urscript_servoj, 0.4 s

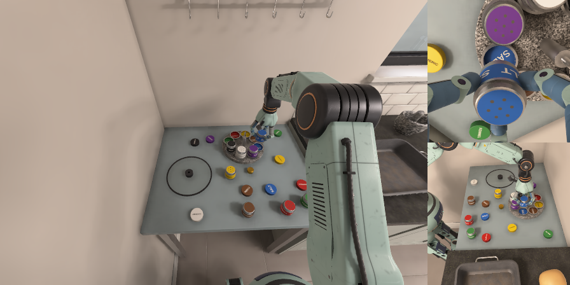R joints 4 43 69 0 62 -28, 612 -48 126, 1 -1 -100, 92 40 0, 43, tips 0 -28 146, 25 15 146, -27 16 146. Torso joints 300. Base. Camera 50 207 692, 68 -2 -74, -3 -100 0
servoj([0.0760, 0.7456, 1.2093, 0.0021, 1.0750, -0.4882])
rq_move(178)
set_thumb([0.000, -0.028, 0.146])
set_index([0.025, 0.015, 0.146])
set_middle([-0.027, 0.016, 0.146])
set_torso([0.300])
set_base([0.000, 0.000, 0.0000])

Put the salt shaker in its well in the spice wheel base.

servoj([0.0754, 0.7796, 1.2289, 0.0020, 1.0194, -0.4875])
rq_move(205)
set_thumb([0.000, -0.003, 0.133])
set_index([-0.008, -0.004, 0.126])
set_middle([0.006, -0.004, 0.126])
set_base([0.000, 0.000, -0.0001])
